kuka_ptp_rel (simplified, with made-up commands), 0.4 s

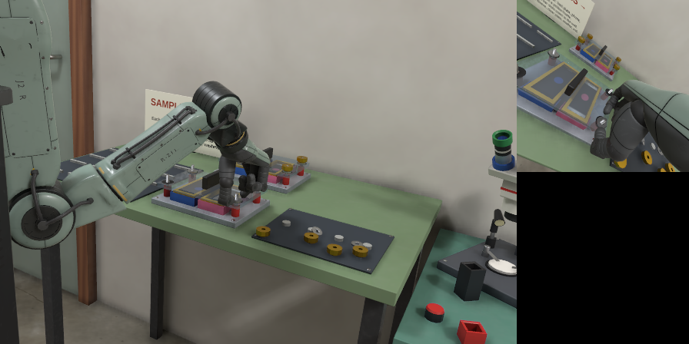R joints 43 -3 129 18 -91 -24, 436 -225 42, 2 0 -100, 97 -23 2, 18, tips 22 30 129, 23 83 131, 8 52 86, -13 49 76. Torso joints 601. Camera -491 -542 431, 91 27 -31, 31 -95 8

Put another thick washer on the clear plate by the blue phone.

PTP_REL {A1 0.32, A2 3.31, A3 3.42, A4 -0.09, A5 -6.32, A6 2.41}
GRIP(18.3)
SET_thumb({thumb_x 0.0, thumb_y 1.0, thumb_z -1.2})
SET_middle({middle_x 0.0, middle_y -0.1, middle_z 1.2})
SET_ring({ring_x 0.0, ring_y 0.0, ring_z 2.0})
